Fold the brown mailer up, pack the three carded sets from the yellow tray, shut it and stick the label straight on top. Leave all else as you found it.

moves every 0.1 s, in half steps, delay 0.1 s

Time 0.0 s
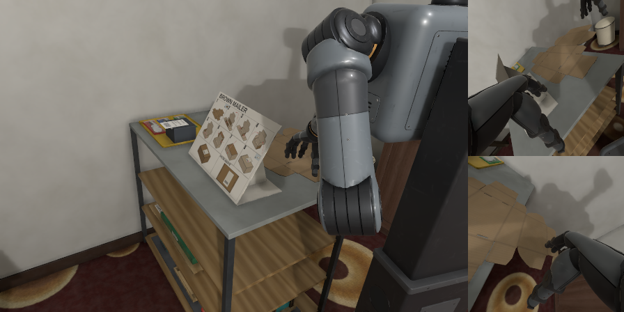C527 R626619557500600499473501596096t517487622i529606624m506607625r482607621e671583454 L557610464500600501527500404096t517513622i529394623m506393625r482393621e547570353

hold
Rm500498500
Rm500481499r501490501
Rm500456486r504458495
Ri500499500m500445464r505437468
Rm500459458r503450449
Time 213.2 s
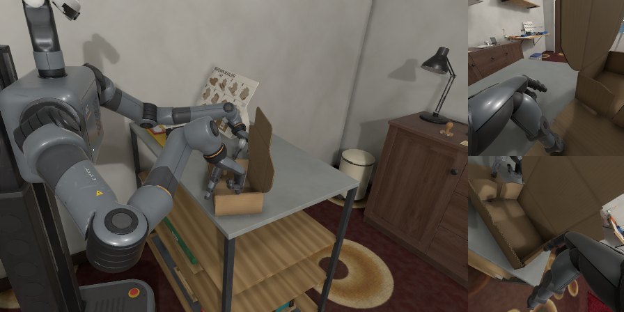C527 R497627442492598484587515547066t517487622i528596626m506544575r487540567e452591353 L518647531491583445404508529071t517513621i529394623m506456575r487459567e412611555

Ri500498500
hold
Ri500497501
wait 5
Ri500498500
hold
hold
hold
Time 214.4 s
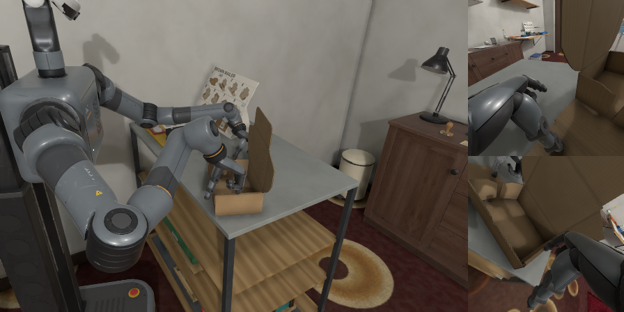C527 R497627442492598484587515547066t517487622i528596626m506544575r487540567e452591353 L518647531491583445405508529071t517513621i529394623m506456575r487459567e412611555

hold
hold
hold
Ri500497501
hold
Lt490494500
hold
hold
Ri500498500
hold
hold
Ri500498500
hold
hold
hold
Ri499497501
hold
Ri499496501 Lt491494500
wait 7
Ri499496501
hold
hold
hold
hold
hold
Ri500497500
hold
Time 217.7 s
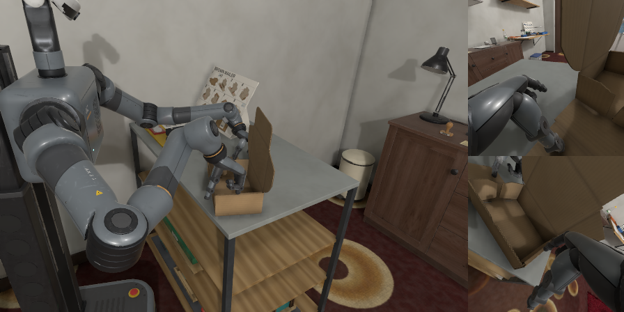C527 R497627442492598484587515547066t517487622i528596626m506544575r487540567e452591353 L518647532491583445405508529071t517512621i529394623m506456575r487459567e412611555

Ri500498500
hold
Ri500497501
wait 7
L504506501
Ri500498500 L504492501
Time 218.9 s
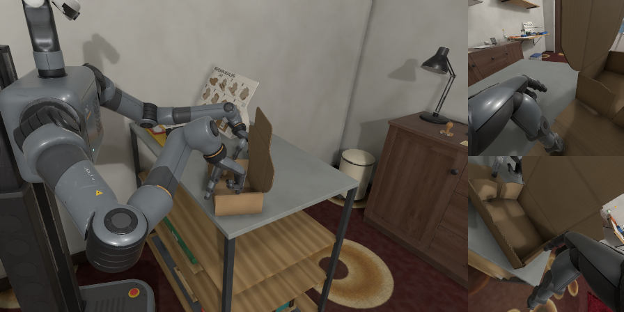C527 R497627442492598484587515547066t517487622i528596626m506544575r487540567e452591353 L518647531491583445405508529070t517512621i529394623m506456575r487459567e412611555

L504482501
L501476504497498497500t498498500
L494476523496488499500t506504501
L488484543493478504500t508505501
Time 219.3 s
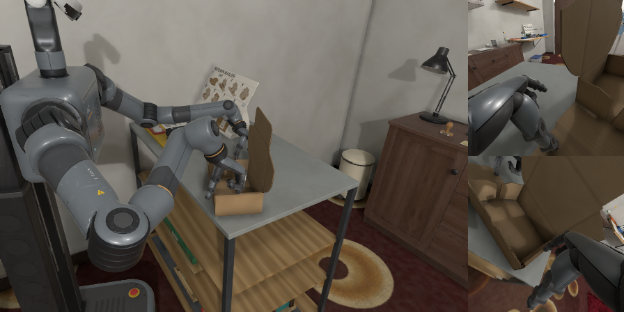C527 R497627442492598484587515547066t517487622i528595626m506544575r487540567e452591353 L518642532493583444404510527065t509507621i529394623m506456575r487459567e410611556

L483490551490474507500t507505500
L484490553490472507500
L483490551492472507500
L481494549492472507500
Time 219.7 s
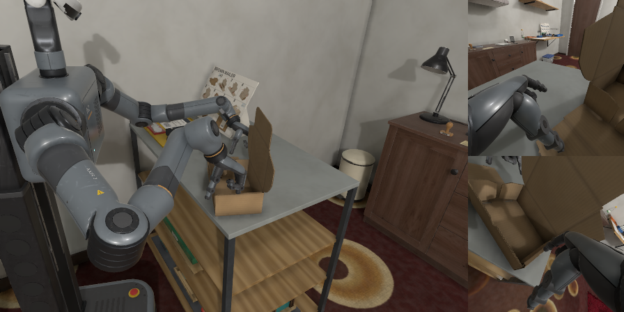C527 R497627442492598484587515547066t517487622i528595626m506544575r487540567e452591353 L515640544501579438400506506071t517513622i529394623m506456575r487459567e401612560

L481504543491474505500
L481514535491476505500
R500512494 L478526531492476507500
R501512489 L477532528492476507500
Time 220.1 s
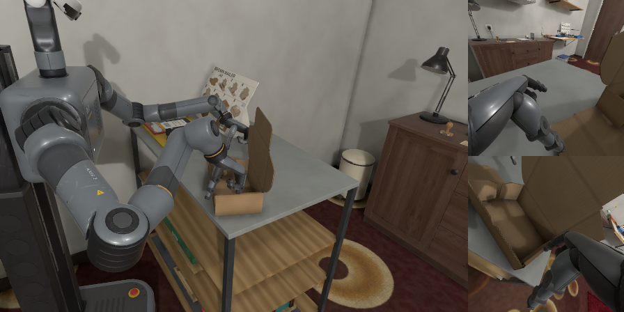C527 R497627442492598484587515547066t517487622i528595626m506544575r487540567e452591353 L510641553511574434401502486071t517513621i529394623m506456575r487459567e392614562

R502512485i500498501 L485524515495486504500
R504512484
R504514484
R503514482 L503502497
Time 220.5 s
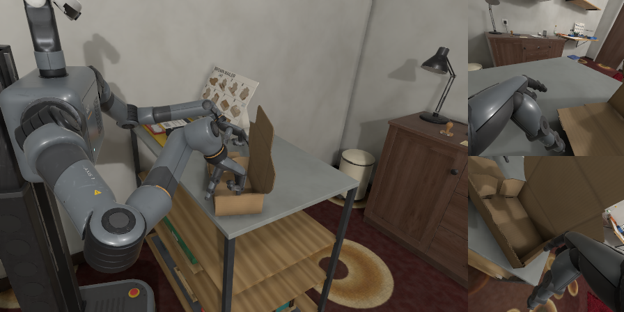C527 R497627440492598484587515547065t517487622i528594626m506544575r487540567e450590351 L508644556515572433403500478071t517513621i529394623m506456575r487459567e389616561

R501514483i500500499 L506502484498500501500
R502514485i500501499 L507504467494500500500
R501514487i500502499 L507504460492500500500
R501514489i500501500 L507504460492500500500
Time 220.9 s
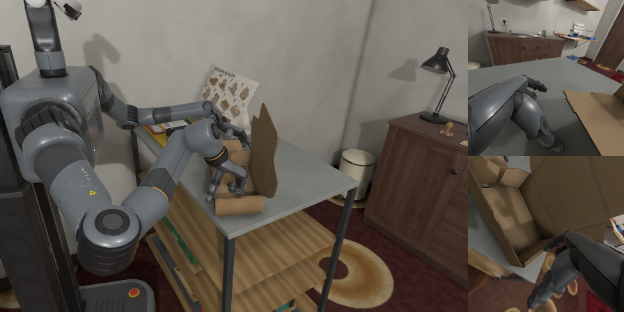C527 R498627438492598484587515547066t517487622i528595626m506544575r487540567e449589349 L509644551515570431403499478071t517513621i529394623m506456575r487459567e389617560

L508504462493500498500
L508504464493500498500
L506502477
Ri500500501
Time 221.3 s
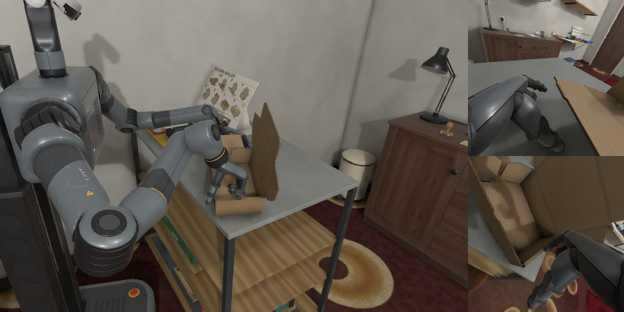C527 R498628437492598484587515547066t517487622i528595626m506544575r487540567e448589349 L510645543515567427402499478071t517513621i529394623m506456575r487459567e390619557

hold
Ri500501500
Ri500502499
Ri500504498
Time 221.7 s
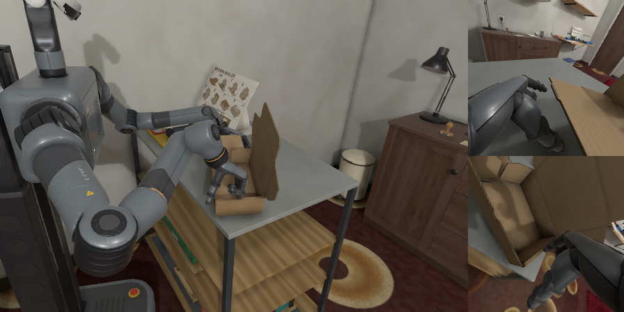C527 R498628437492598484587515547065t517487622i528594627m506544575r487540567e448589349 L510645542516567427402499478071t517513621i529394623m506456575r487459567e389619557

Ri500506498 L504502501
hold
hold
hold
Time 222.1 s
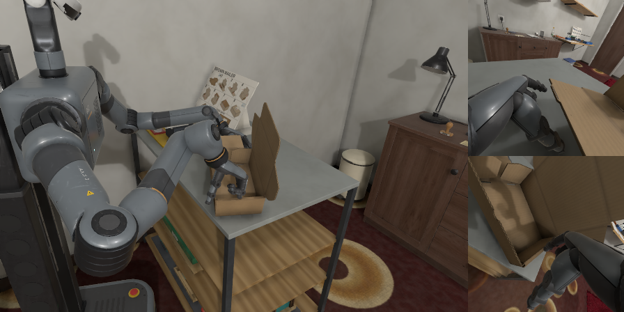C527 R498628437492598484587515547066t517487622i528596626m506544575r487540567e448589349 L510645543516567427403499478071t517513621i529394623m506456575r487459567e390619557

hold
Ri500504499
Ri500503499
hold
Ri500502500
hold
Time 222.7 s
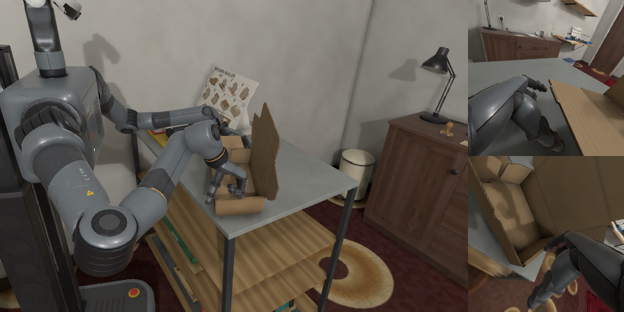C527 R498628437492598484587515547066t517487622i528595626m506544575r487540567e448589349 L510645543516567427403499478071t517513621i529394623m506456575r487459567e390619557

Ri500501500
Ri500501500
hold
Ri500501500
L502502499
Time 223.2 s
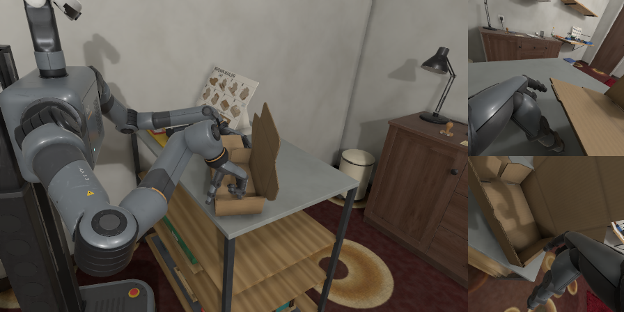C527 R498628437492598484587515547066t517487622i528595626m506544575r487540567e448589349 L510645542516567427403499478071t517513621i529394623m506456575r487459567e390619557

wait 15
Ri500501500
hold
hold
hold
hold
hold
Ri500502500
hold
hold
R500512500i500503499
R499512502
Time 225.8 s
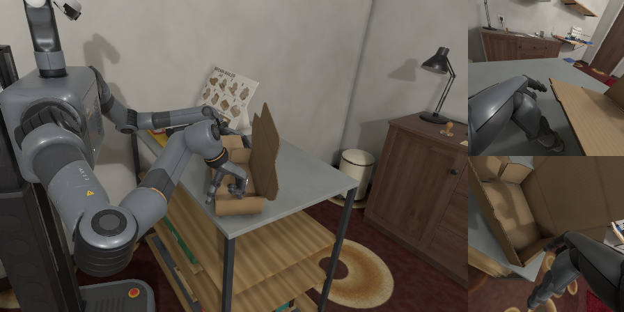C527 R498627437492598484587515547066t517487622i528595626m506544575r487540567e449589349 L510645542516567427403499478071t517513621i529394623m506456575r487459567e390619557

R499512504i500504499
R499512504
R501512504
R501510504
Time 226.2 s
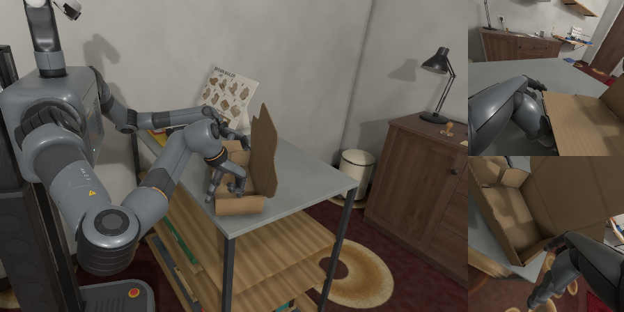C527 R497627438492598484587515547066t517487622i528596626m506544575r487540567e449589350 L510645542516567427403499478071t517513621i529394623m506456575r487459567e390619557

R502498499i500503499
R500480500i500504499
R492456515i500504499e523482514
R480442533i500506499
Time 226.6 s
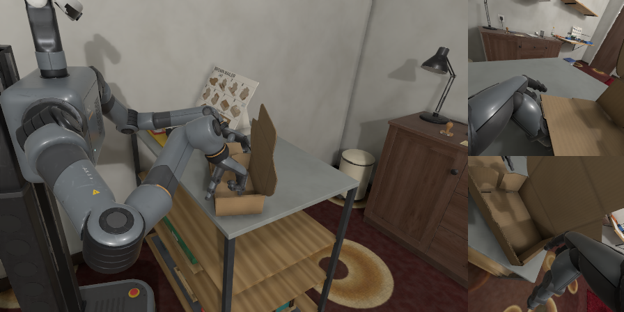C527 R497623440490598483587517547068t517487622i528600625m506544575r487540567e452588351 L511645542515567427403498478071t517513621i529394623m506456575r487459567e390620557

R477452542498502501500
R479470550i500503499
R482490566500506500500
R482504580500508500500
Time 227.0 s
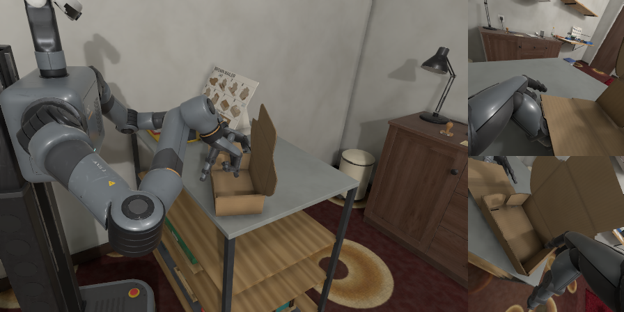C527 R492616451489598483588517544070t517487622i529603625m506544575r487540567e461588362 L510645542516567427403498478071t517513621i529394623m506456575r487459567e390619557

R482514576500508500500
R483522563500506500500
R489536543 L500500500
R495550524
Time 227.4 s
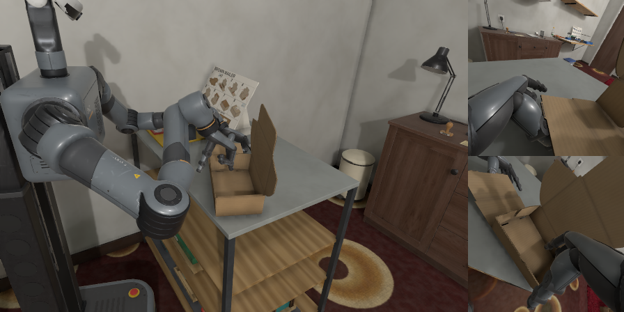C527 R489621465489598483590518540069t517487622i529601625m506544575r487540567e466593375 L510645543516567427403498478071t517513621i529394623m506456575r487459567e390619557

R498566513
R498570507
R497548503
hold
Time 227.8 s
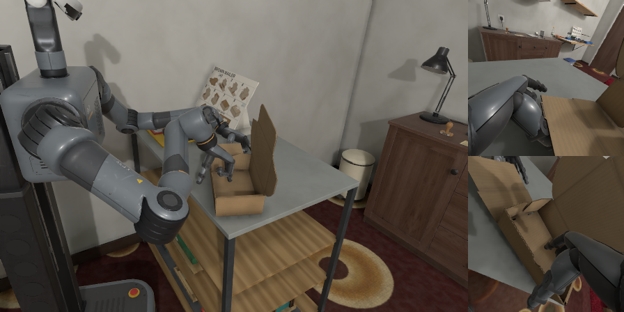C527 R489633467489598483590518540069t517487622i529601625m506544575r487540567e464598376 L511645543516567427403498478071t517513621i529394623m506456575r487459567e390619557

R500502500
hold
hold
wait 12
R502524499e497502497
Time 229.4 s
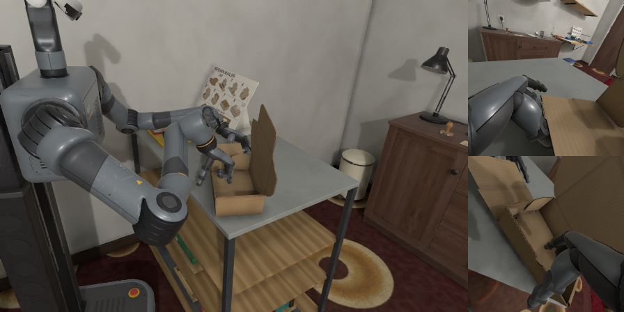C527 R489634467489598483590517540069t517487622i529601625m506544575r487540567e464598376 L510645543516567427403498478071t517513621i529394623m506456575r487459567e390619557

R504546499e492508494
R504546499e492512494
R502534499
R500528500
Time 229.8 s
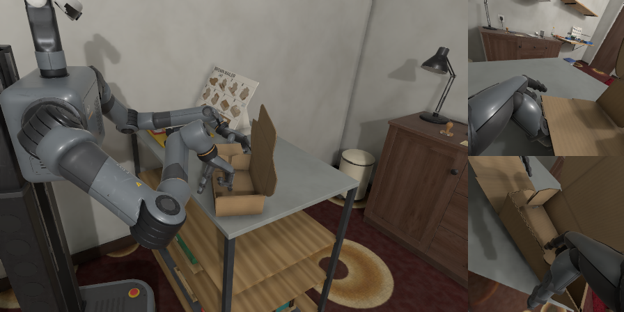C527 R489643467489598483590518540069t517487622i529601625m506544575r487540567e463600375 L510645543515567427402498478071t517513621i529394623m506456575r487459567e390620557

R500528500
R500528500i500505498
R499526498
R499520498i500506498
